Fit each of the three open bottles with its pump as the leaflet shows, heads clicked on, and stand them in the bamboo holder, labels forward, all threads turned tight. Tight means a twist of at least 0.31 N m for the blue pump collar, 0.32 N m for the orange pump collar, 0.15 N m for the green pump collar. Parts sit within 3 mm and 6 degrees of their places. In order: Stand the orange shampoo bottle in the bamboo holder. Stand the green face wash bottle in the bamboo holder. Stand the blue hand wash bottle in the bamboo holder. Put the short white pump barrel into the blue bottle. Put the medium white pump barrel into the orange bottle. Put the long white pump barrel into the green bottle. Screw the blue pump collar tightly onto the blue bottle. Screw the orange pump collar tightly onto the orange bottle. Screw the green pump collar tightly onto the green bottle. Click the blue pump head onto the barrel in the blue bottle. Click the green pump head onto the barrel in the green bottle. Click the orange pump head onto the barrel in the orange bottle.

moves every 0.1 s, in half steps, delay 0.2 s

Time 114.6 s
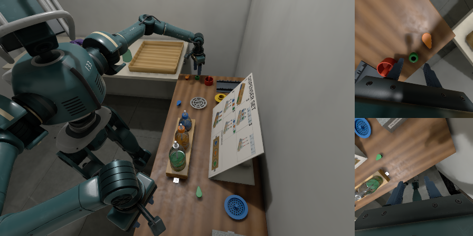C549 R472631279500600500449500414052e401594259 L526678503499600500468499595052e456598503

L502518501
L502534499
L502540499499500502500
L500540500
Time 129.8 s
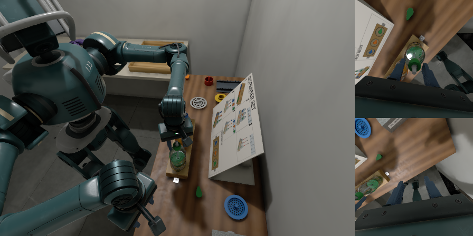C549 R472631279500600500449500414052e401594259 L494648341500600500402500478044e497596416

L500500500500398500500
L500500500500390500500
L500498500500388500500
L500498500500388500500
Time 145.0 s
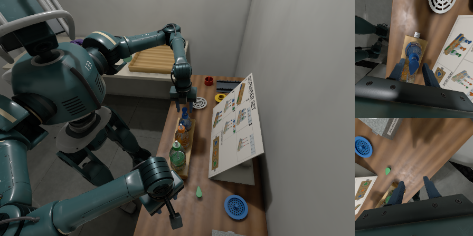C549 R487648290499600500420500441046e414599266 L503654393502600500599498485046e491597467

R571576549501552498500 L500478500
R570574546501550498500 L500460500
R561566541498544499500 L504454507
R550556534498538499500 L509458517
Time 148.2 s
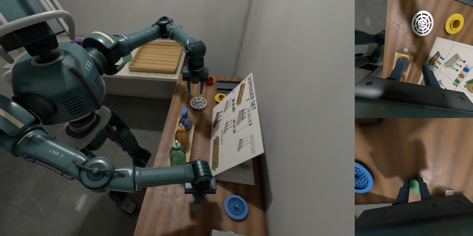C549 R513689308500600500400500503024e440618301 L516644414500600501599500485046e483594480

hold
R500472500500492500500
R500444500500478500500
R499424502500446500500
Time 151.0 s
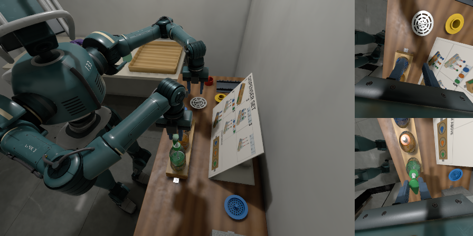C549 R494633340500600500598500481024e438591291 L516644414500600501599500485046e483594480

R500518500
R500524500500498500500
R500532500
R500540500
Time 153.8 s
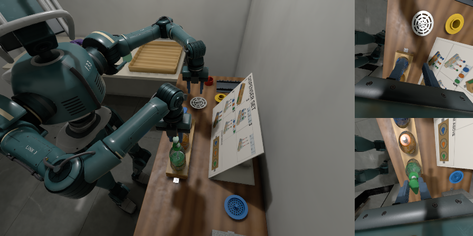C549 R494637340502600501598499482024e438594290 L516644414500600501599500485046e483594480

hold
hold
hold
hold
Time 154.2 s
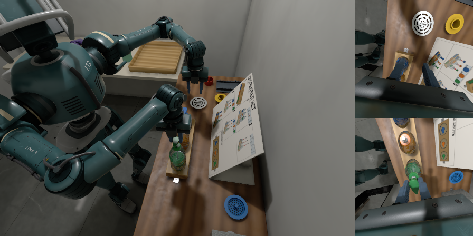C549 R494638341502600501598498482024e438594290 L516644414500600501599500485046e483594480

R500532500
R500540500
R500538500
hold
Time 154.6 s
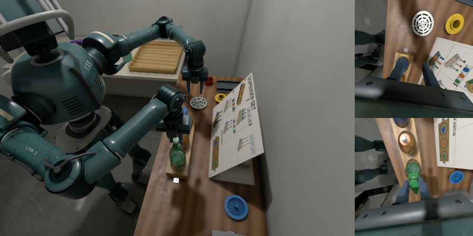C549 R494639341502600501598498482024e438594290 L516644414500600501599500485046e483594480

R500520500
R498508499
R498496499
R498486499
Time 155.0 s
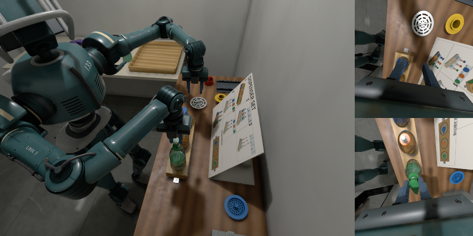C549 R494639341502600501598498482024e438595290 L516644414500600501599500485046e483594480

R500484500
hold
hold
hold
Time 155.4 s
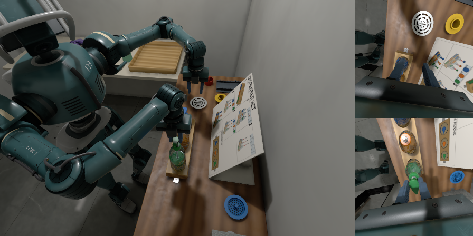C549 R494637340501600501598499482024e438594290 L516644414500600501599500485046e483594480

hold
R499504502500502500500 L499510525500478500500
R497510503500504500522 L497520551500454500500
L493530577500432500500
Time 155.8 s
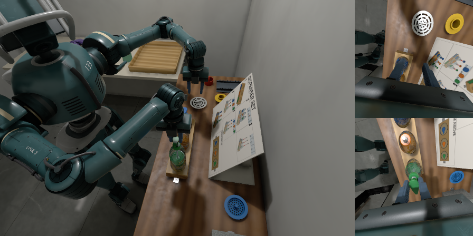C549 R494637340501600501598499482024e438594290 L516645414500600501599500487046e483594480

L493534594498416499500
R500502500 L492538602498408499500
L492538604500406500500
L492538604500406500500
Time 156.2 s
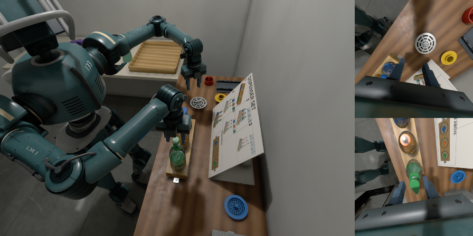C549 R493638341501600501598499480046e438594290 L515651432500600501591500541046e473596491

R500496500 L492538604500408500500
R500478500 L491538606500408500500
R499458498 L492538604500406500500
R497458489 L492538604500406500500e447502522
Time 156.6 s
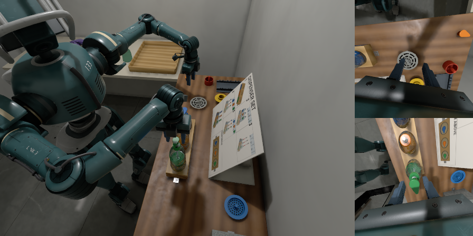C549 R493638341501600501598499480046e438594290 L513660455500600501541500591046e457597502

R493468475 L492538604500408500500e452504519
R487488452 L492538602500408500500e460500515
R480508429498502501500 L493536600500408500500e469496512
R473528410 L492536596500414500500e477498508
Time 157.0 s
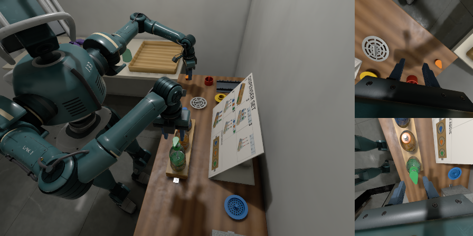C549 R492629337501600501598499480046e437591289 L511668479500600500471500596046e445597507

R471538401 L495532586502424501500e484500506
R470542399 L496522561502444501500
R471542401 L497512537500466500500
R474536413 L497506518500484500500
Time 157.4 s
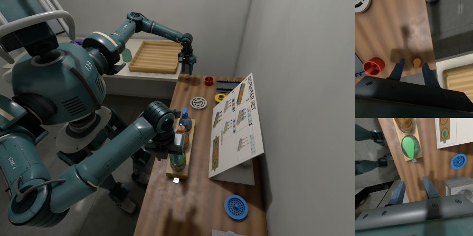C549 R486636317500600500598500479046e427593276 L509675499499600501421499561046e440596509

R478530428498500501500
R486518450
R492510470
R497504489
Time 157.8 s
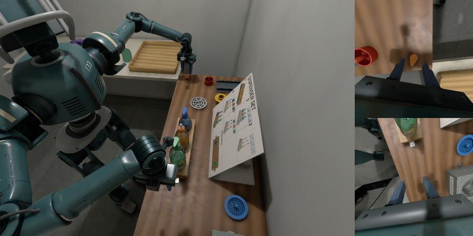C549 R481643299500600499598500480046e415598266 L508677502499600500414499552046e439596509

R499502498
hold
R500500500
hold
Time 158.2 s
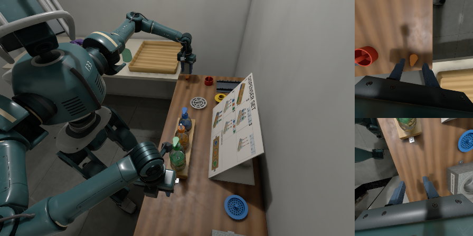C549 R480644297500600499598500480046e413598265 L508677502499600500414499552046e439596509

hold
hold
hold
R502500501
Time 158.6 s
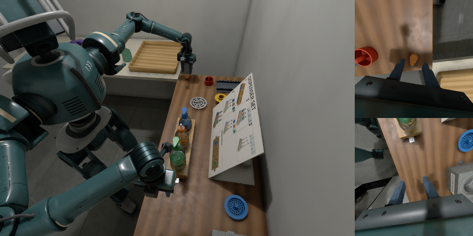C549 R480644297500600499598500480046e413598265 L508677502499600500415499552046e439596509

hold
hold
hold
L502518501
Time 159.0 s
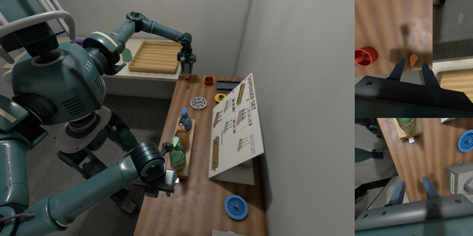C549 R480644297500600499598500480046e413598265 L508677502499600500415499552046e439596509

L502536501500502500500
L502542501
L500540500
L500536500
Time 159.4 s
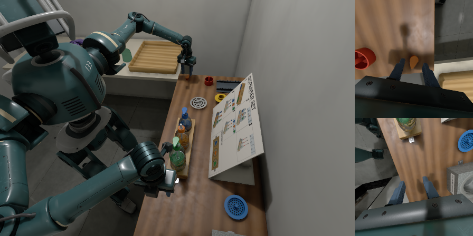C549 R480644297500600499598500480046e413598265 L509682502499600500415499553046e441596508

L500530500
L500516500
hold
L500500500
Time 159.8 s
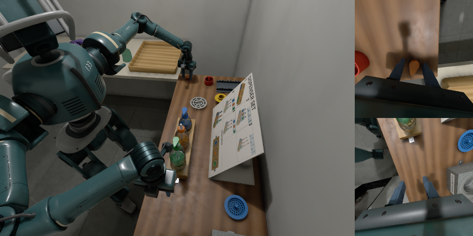C549 R480644297500600499598500480046e413598265 L509689502499600500415499553046e444597507

L500500500500500500460
L500500500500500500460
L500500500500500500460
hold
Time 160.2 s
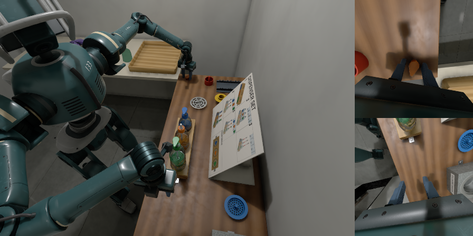C549 R480644297500600499598500480046e413598265 L509689502499600500415499553036e445597507

hold
hold
hold
hold
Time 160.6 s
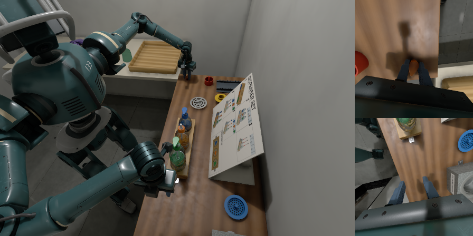C549 R480644297500600499598500479046e413598265 L509689502499600500415499553024e445597507

L500478500500502500500
L500456494500506500500
L497450474500520500500
L495452448500538500500
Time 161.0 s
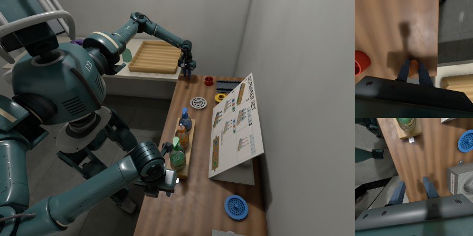C549 R480644297500600499598500480046e413598265 L509684502499600500416499554024e442596508

L493450420500552500500e490504505
L492448402500560500500e499506498
L493448393500564500500e514504496
L491450391500566500500
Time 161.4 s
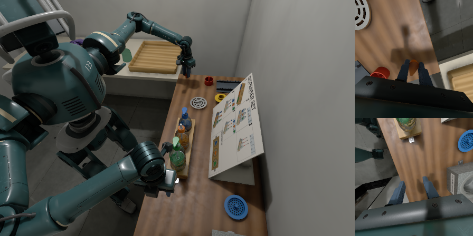C549 R480644297500600499598500480046e413598265 L508674488500600501437499577024e440596509

L491452391500566500500
L489454390499564502500
L490456388499564502500
L492456387500564500500
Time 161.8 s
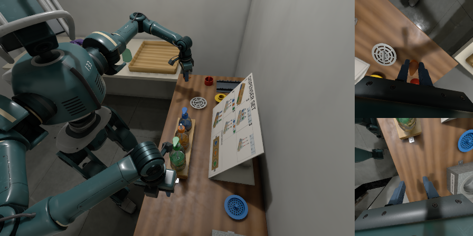C549 R480644297500600499598500480046e413598265 L506663464500600501482499598024e445596507

L492458387500564500500
L492460389499564502500
L490460388499564502500
Re501500498 L490460386500564500500e582490437
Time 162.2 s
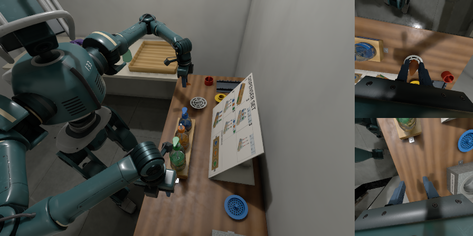C549 R480644297500600499598500480046e413598265 L504654439500600502531498595024e459597501

L491462384500564500500e580482428
L491464384500564500500
L490466386500564500500
L491468384498564499500
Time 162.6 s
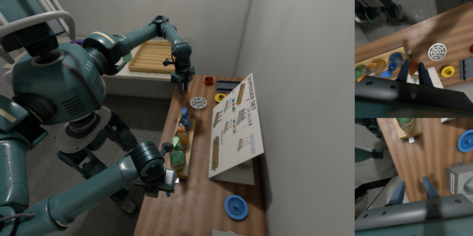C549 R480644297500600499598500480046e413598265 L502645414500600502573499568024e477595487

L491472384498564501500
L491476384499564502500
L491484384500564500500
L491494393498560499500
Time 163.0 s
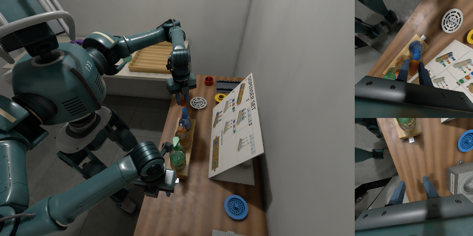C549 R480644297500600499598500480046e413598265 L500638388500600501597500525024e492592465

L493510425498546499500
L498522460498530499500
L499516483500514500500
L499506496
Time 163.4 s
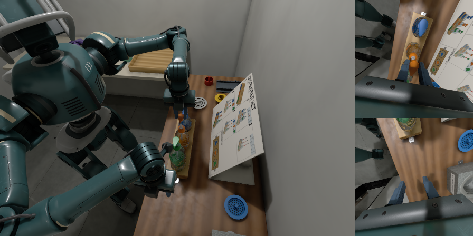C549 R480644297500600499598500480046e413598265 L499639368500600501599500485024e498591443

R500500500
hold
hold
hold
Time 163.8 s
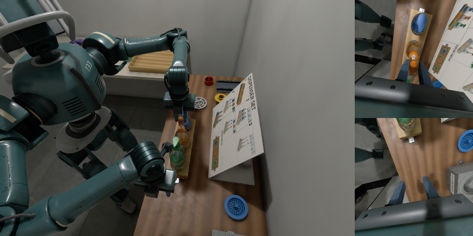C549 R480644297500600499598500479046e413598265 L499640367500600501598500481024e498592441

L499510502500504500500
L499520502500506500500e499500502
L500520500e500500500
L500516500
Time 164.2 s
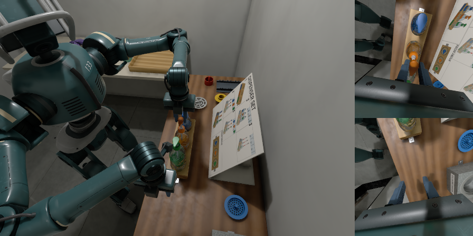C549 R480644297500600499598500479046e413598265 L498642367500600501598500480024e498592441

L500518500
L500522500
L502524501
L502528501
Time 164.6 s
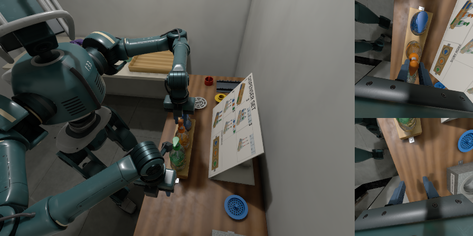C549 R480644297500600499598500480046e413598265 L498644367501600501598500479024e498593442

L500526500
hold
hold
hold
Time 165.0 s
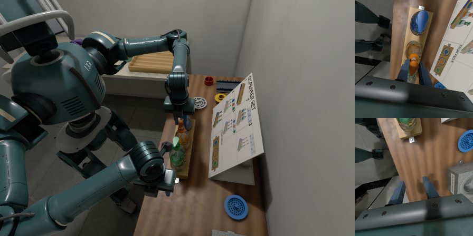C549 R480644297500600499598500480046e413598265 L498646367501600501598499479024e498594442

L502532501
L502540501
L500538500
L499532502
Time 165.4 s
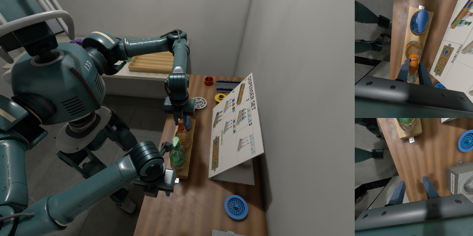C549 R480644297500600499598500480046e413598265 L498647367501600501598499479024e498594442

L499522502
L499508502
L499496502
L499486502
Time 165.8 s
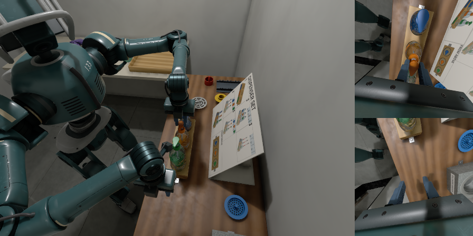C549 R480644297500600499598500479046e413598265 L498647367501600501598499479024e498594442

L500486500
L501490498
hold
hold
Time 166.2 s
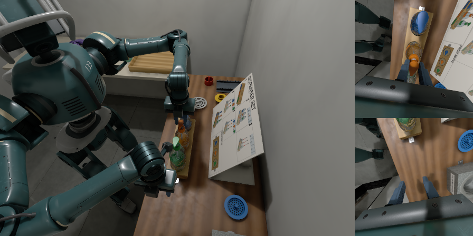C549 R480644297500600499598500479046e413598265 L498646367500600501598500479024e498594442

hold
L500504500500498500500
L500508500500496500522
L499506502500496500500
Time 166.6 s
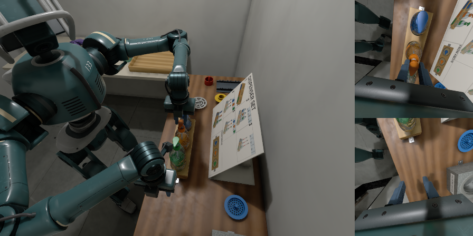C549 R481644297500600499598500480046e413598265 L499645367500600501598500479024e498593441

hold
hold
hold
L500502500
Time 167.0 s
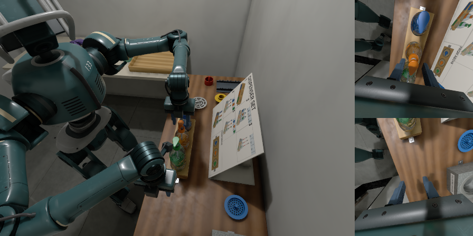C549 R480644297500600499598500480046e413598265 L498646368500600501598500481046e498594442

L500498500
L500480500
L500460500
L499446504
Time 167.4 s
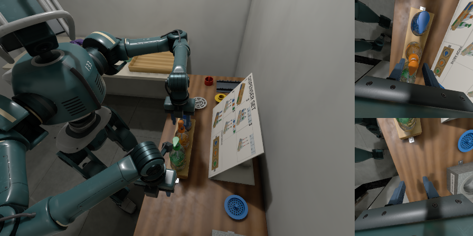C549 R481644297500600499598500480046e413598265 L498645368500600501598500481046e498593442

L501438511
L503438530
L506444543
L504456541
